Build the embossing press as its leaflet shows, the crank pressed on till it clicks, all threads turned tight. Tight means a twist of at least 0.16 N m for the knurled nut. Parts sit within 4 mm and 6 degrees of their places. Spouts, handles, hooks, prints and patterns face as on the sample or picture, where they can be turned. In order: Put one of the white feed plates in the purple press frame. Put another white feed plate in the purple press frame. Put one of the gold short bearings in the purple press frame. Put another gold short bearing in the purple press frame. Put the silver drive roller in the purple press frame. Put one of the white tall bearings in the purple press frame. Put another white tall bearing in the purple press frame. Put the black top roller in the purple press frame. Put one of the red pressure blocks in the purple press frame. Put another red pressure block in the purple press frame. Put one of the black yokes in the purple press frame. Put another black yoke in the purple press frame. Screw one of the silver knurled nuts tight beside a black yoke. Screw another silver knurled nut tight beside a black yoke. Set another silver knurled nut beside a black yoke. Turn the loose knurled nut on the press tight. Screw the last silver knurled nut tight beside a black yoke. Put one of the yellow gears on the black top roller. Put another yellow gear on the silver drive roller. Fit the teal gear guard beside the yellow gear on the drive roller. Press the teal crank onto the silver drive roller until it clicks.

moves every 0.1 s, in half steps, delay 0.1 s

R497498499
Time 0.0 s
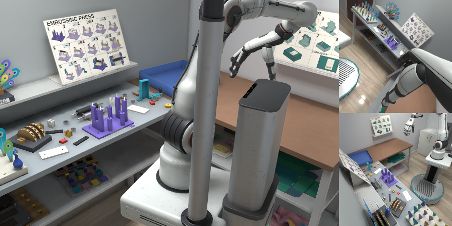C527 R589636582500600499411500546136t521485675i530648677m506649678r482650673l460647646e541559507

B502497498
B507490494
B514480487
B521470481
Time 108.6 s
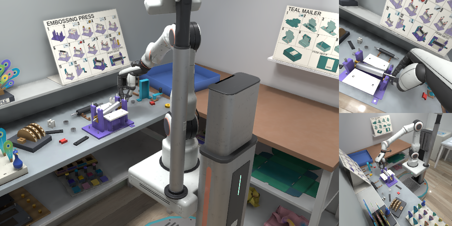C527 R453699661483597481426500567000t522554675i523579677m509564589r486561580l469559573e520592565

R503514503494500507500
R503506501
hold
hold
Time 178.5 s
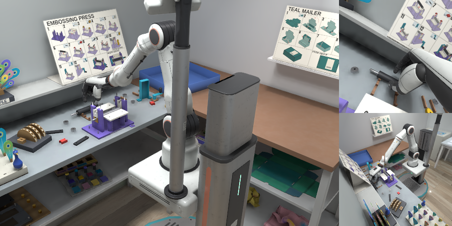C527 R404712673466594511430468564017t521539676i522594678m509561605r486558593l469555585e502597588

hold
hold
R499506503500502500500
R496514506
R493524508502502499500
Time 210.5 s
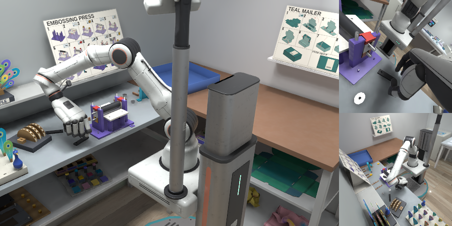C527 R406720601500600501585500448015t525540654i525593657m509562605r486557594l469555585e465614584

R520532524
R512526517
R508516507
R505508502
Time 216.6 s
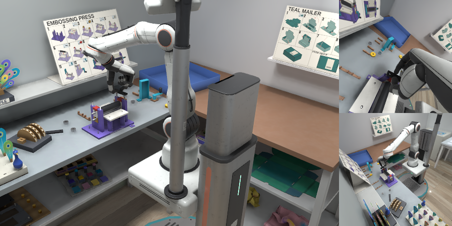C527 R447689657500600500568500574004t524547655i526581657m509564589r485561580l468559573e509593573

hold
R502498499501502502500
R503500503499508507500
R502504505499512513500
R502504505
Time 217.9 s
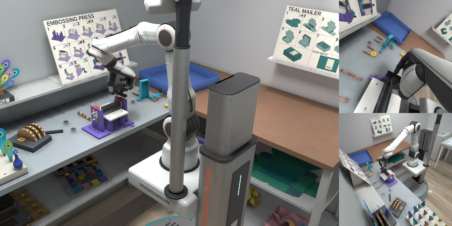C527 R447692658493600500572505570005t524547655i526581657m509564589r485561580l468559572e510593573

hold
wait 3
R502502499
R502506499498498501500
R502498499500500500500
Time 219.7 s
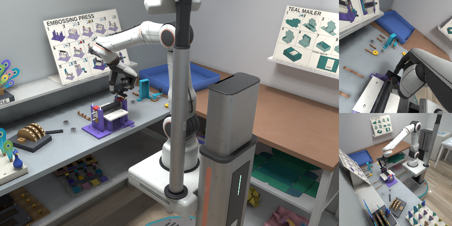C527 R447692658488599495568511572005t525547655i526581657m509564589r486561579l468559572e512593571

R500508500
R502510499
R502510499
R502510499
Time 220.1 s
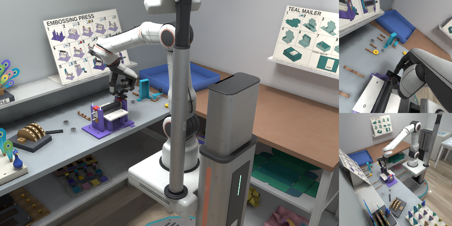C527 R447694658488599496568511572005t525547655i526581657m509564589r486561579l468559572e512593571

R500510500
R500510500
R502510499
R502508499
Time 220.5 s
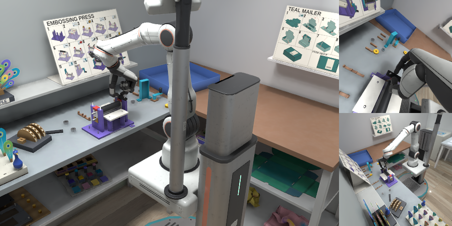C527 R447696658488599496568511573005t525547655i526581657m509564589r486561579l468559572e512593572

hold
hold
Rt500506497i500495497
Rt500502499i500498499
Rt500499500i500501500
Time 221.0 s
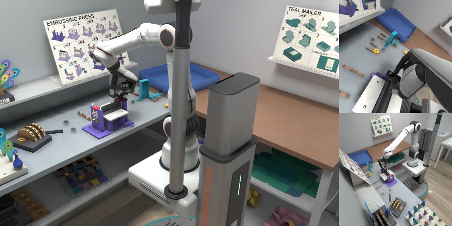C527 R447697658488599496568511573005t525546655i526581657m509564589r486561579l468559572e511593572

Rt500498500i500502500
Rt500497500i500503500
Rt500497500i500503500
Rt500495500i499508500m500499503r500499502l500499502
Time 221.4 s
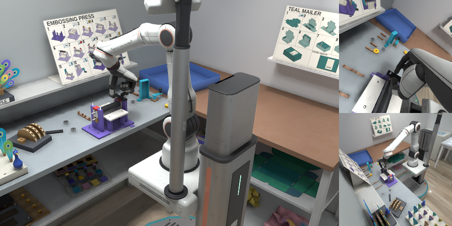C527 R447697658488599496568511573008t525544655i526583656m509564589r486561579l468559572e511593572

Ri499508500m500498509r500498506l501497504
Rt500499500m500497511r501495507l501497508
Ri499502500m500499510r500498508l501500505
R502496499m500500507l501500503
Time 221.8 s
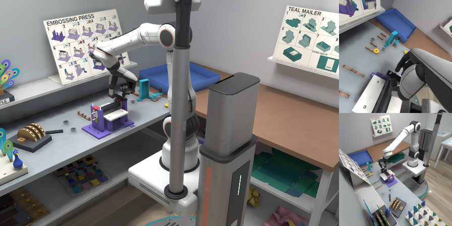C527 R447697658488599496568511573015t525540655i525592656m509561599r486557586l469556579e511593572

R499490498500498500500r500501505l501500502
R491480495500496500500m500500502r500500503l500500502
R475466487503488501500r500500503l500500502
R454458477504482505500l500500502
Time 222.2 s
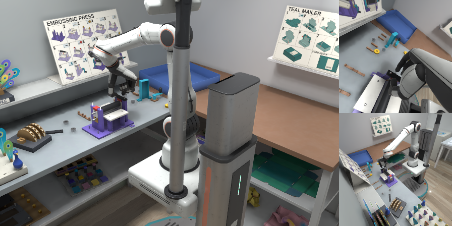C527 R446694657488599495566511574014t525541655i524592656m509561604r486557592l469557582e512593572

R433466464507474506500t499500499m500501501
R416478455507470506500l501499501
R407490450507468506500l501499501
R403496450506466508500l501499501
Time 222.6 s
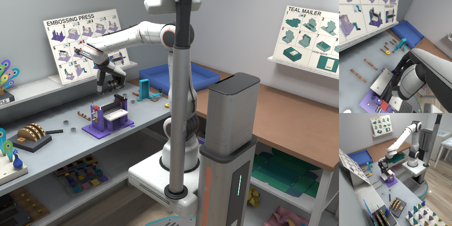C527 R430688649486599498550509586014t524541654i524592656m509562605r486557593l469556584e513593569

R405500451507466510500
R405500451505466511500
R404500449505468511500
R405502451503468512500
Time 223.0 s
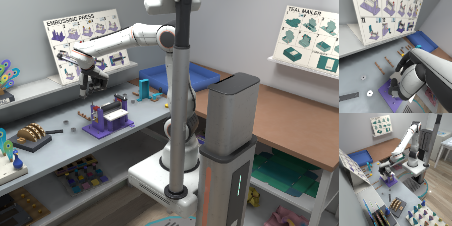C527 R409688638481598499526506596014t524541654i524592656m509562605r486557593l470555584e510593570

R415514457503466512500
R430532466503466512500
R453558478504468514500
R469582485502468514500
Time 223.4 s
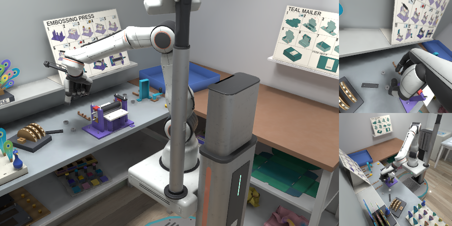C527 R391693629476597497502504600014t524541654i524592656m509562605r486557593l470555584e504594570

R481600491502468514500
R484602494501470513500
R483590492500476511500
R483572492501482508500
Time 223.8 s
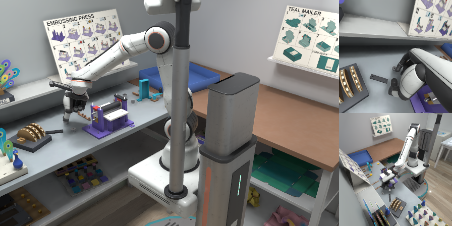C527 R385713627470595492479502598014t524541654i524592656m509562605r486557593l470555584e499595572

R486546493501488506500
R492522497
hold
R502500499
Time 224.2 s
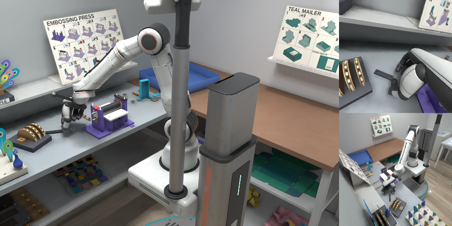C527 R382722625468594490472501596014t524541654i524592656m509562605r486557593l470555584e493597575

hold
hold
R492502497
R480508494
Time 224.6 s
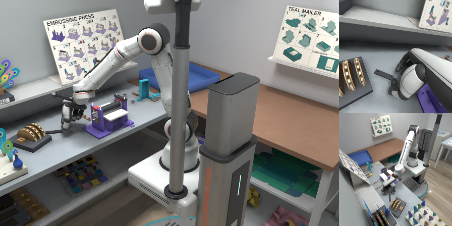C527 R382722625467594490472501596014t524541654i524592656m509562605r486557593l470555584e492597575

R467516491503500501500
R461520491
R465520491
R477518493
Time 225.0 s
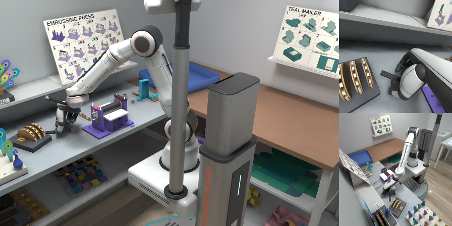C527 R374726623467594491472500596014t524541654i524592656m509562605r486557593l470555584e486600576

R489512496
R497506499
hold
hold
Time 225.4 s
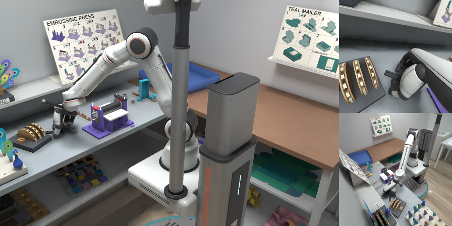C527 R372729623467594491472500596014t524541654i524592656m509562605r486557593l470555584e482602576

hold
R503498501t500502500i500497500
Rt500505500i500495500
hold
Ri500495500
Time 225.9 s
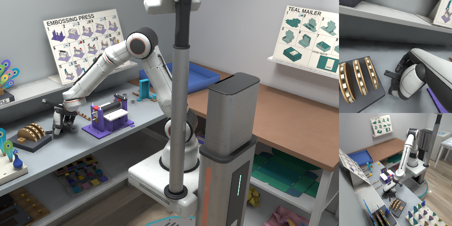C527 R372729623467594491472500596011t524543654i525590657m509562605r486557593l470555584e482602577

Rt500502500i500495500
Ri501495500
Rt500503501i501495500
Rt500499500i500499499
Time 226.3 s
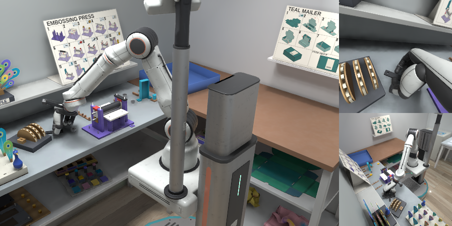C527 R372729623467594491472500596005t524547654i525584657m509562605r486557593l470555584e482602577

Rt500501499i500498498m500500499
Rt501502498i501497498m500500496r500500497l500501497
Rt501504499i501496499m500499495r500500496l501501496
Rm500500495r500500496
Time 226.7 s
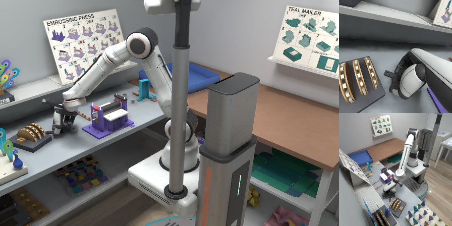C527 R372729623467594491472500596004t525547654i526582656m509562603r486557592l470556582e482602577

R502496499t500505499i500496499m500500496r500500496l500501497
Rt500506498i500495498m500500496r500500496l500501497
R503496501i501494498m500500496r500501496l500501497
R503496501t501507497i501493497m500500496r500501496l500501497
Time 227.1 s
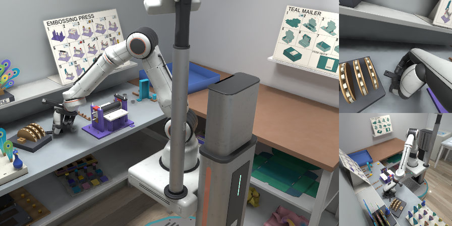C527 R372729623467594491472500596003t524547655i526582657m509562597r486557587l470557578e482602576

R503494501t501508497m500501496l500501497
Rt501509496i501492496m500501496r499501497l500501497
Rt501507497i501494497m500501497r499501497l500501497
R502496499t501505498i501496498r500502498
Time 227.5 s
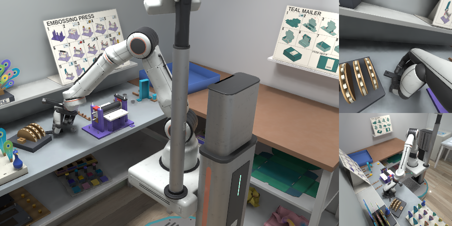C527 R372728623467594491472500596004t524547655i525582657m509563591r486559582l469559574e482602576

R502494499r500502499l501500500
Rm500500501r500501500
R503494501r500500501l501499502
hold
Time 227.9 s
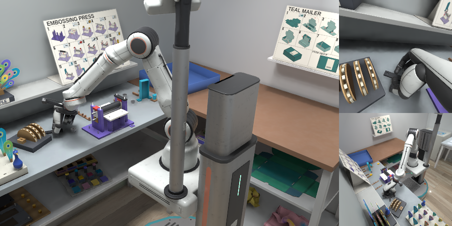C527 R372728623467594491472500596004t524547655i526582657m509563591r486560581l469559573e482601576

hold
R502496499
hold
hold
hold
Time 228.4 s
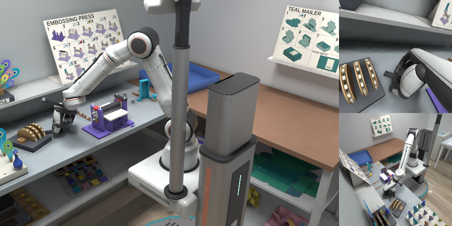C527 R372727623467594491472500596004t524547655i526582657m509563592r486560582l469558575e483601576

R507492501
R512486503
R530472508500502500500
R547460512498506501500
R554436513498516501500
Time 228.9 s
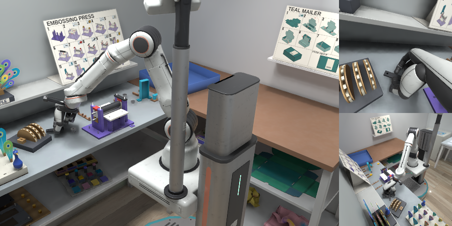C527 R375724623467594491472500596004t524547655i526582657m509563592r486560582l469558575e486600576

R552420509499528498500
R543408503499540498500t501506497i501495498m500500499r499501498l500501499
R540406497499550498500t501507497i501494498l500501498
R554418498499554498500t501508497i501493497m500501498
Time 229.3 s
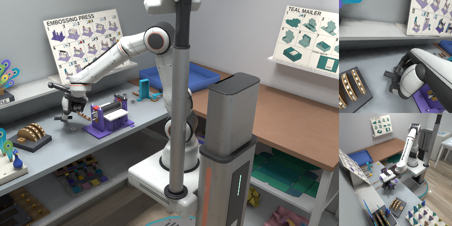C527 R385708626465594497492500600004t524547655i526582657m509563591r486560582l469558574e499595571

R575440501498554496500t501509496i501492496r500501498
R594458504498554496500
R605468505499554498500
R605472505499552498500
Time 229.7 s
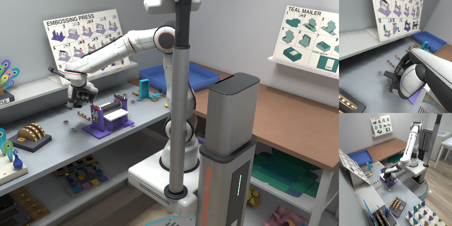C527 R400694627467594511532500595004t524548655i525582658m509564589r486561580l469559573e508593568

R597472507499550498500
R577482505498542496500
R553492505498530496500
R528502503498516496500
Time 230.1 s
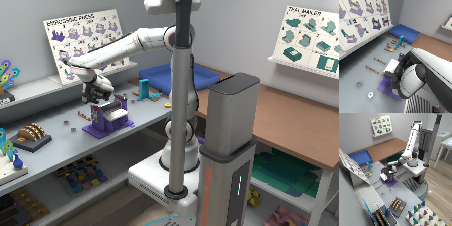C527 R420689629472593521562501578004t524548655i525582658m509564589r486561580l469559572e516592566

R510506502
R502506499501502497500t501508497i501493497
R500502500t501505498i501495498m500500499
Ri501496498m500499501r500500501
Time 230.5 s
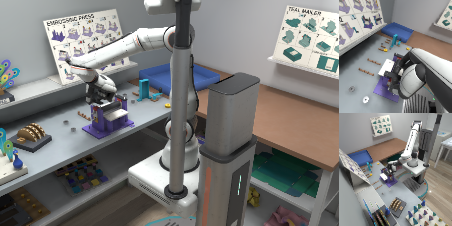C527 R424690629475594523568500574004t524548655i525582658m509564589r486561580l469559572e515592566

Rm500499502r500499501l501500501
R503500501r500499502l501499502
R502504499508502503500m500500502
R502508499515504504500
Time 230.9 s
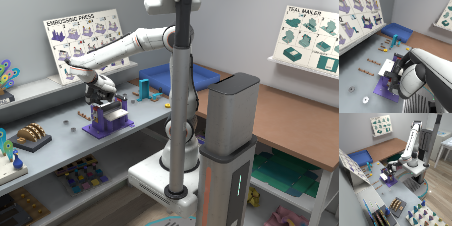C527 R424690629475594523568500573004t525548655i526582658m509563591r486560581l469559574e514593566

hold
hold
hold
hold
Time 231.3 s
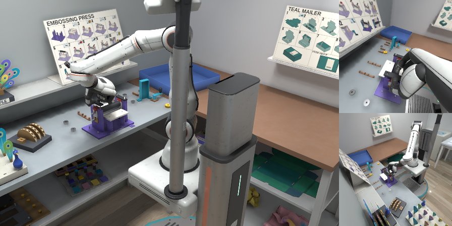C527 R424691629474592530569496572004t525548655i526582658m509563592r486560582l469558574e514593566

R500500500
R500502500503502501500
R502506499
R503508501
R503510501
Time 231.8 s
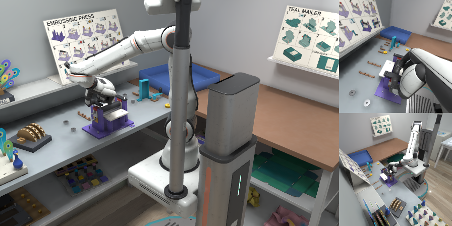C527 R423692629474591531570496571004t525548655i526582658m509563592r486560582l469558574e513593566

R503510501
R503510501
R501510502
R500510500
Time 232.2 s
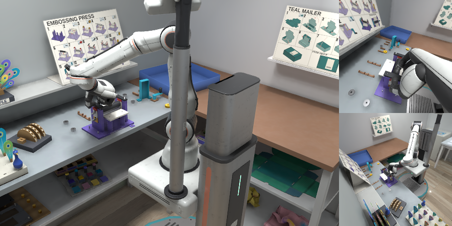C527 R423694629474591531570496571004t525548655i526582658m509563592r486560582l469558574e512593567

R502510499
R503508501
R503504501
hold
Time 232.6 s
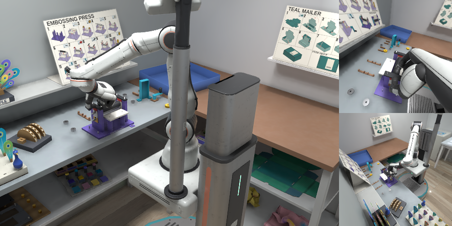C527 R423696629474591531570496572004t525548655i526582658m509563592r486560582l469558574e511593567

hold
Rt500503499i500498499
Rt500501500i500499500
Rt500499500i500501500
Rt500498500i500502500
Rt500497500i500503500
Rt500496500i499505500m500500501r500499501l500500501
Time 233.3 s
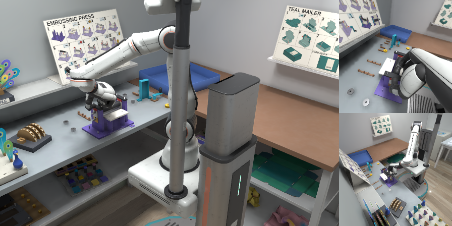C527 R423696629474591531570496572006t524546655i526584658m509563592r486560582l469558574e511593567

Rt500494500i499508499m500499507r500498506l501498504
Rt500497500m500499509r500498506l501496505
Rm499500508r500500505l501497504
Rm499500506r500501504l501499503
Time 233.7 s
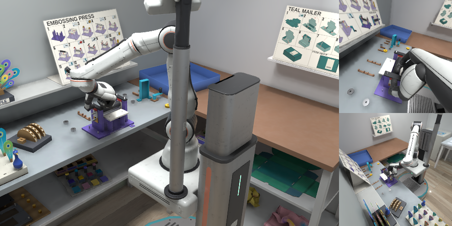C527 R423696629474591531570496572014t524541655i525592657m509562600r486558588l470555579e511593567

Rm500500503r500500503l501500503
Rm500500502r500500503
R500496500r500499502l500500502
R496488502498498501500m500500501r500499502l500501502
